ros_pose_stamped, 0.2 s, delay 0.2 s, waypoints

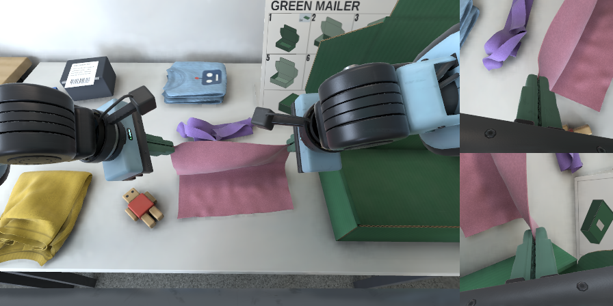R 465 -122 915, 47 4 -88, 88 7 47, 2. L 457 121 916, 46 -40 -79, -88 -28 -38, 1. Base. Head 0 54. Camera 201 0 1257, 58 0 -81, 0 -100 0
right_pose: {position: {x: 0.4649, y: -0.1218, z: 0.9152}, orientation: {x: 0.657, y: 0.713, z: 0.179, w: 0.166}}
right_gripper: {position: 0.0019}
left_pose: {position: {x: 0.4572, y: 0.1206, z: 0.9161}, orientation: {x: 0.732, y: -0.600, z: 0.324, w: 0.009}}
left_gripper: {position: 0.0008}
base: {forward: 0.0000, left: 0.0000, turn_left: 0.000}
head: {pan: 0.001, tilt: 0.950}

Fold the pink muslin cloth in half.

right_pose: {position: {x: 0.4399, y: -0.1269, z: 0.8902}, orientation: {x: 0.656, y: 0.714, z: 0.177, w: 0.168}}
right_gripper: {position: 0.0005}
left_pose: {position: {x: 0.4272, y: 0.1156, z: 0.8911}, orientation: {x: 0.731, y: -0.618, z: 0.289, w: -0.020}}
left_gripper: {position: 0.0000}
base: {forward: -0.0003, left: -0.0004, turn_left: -0.001}
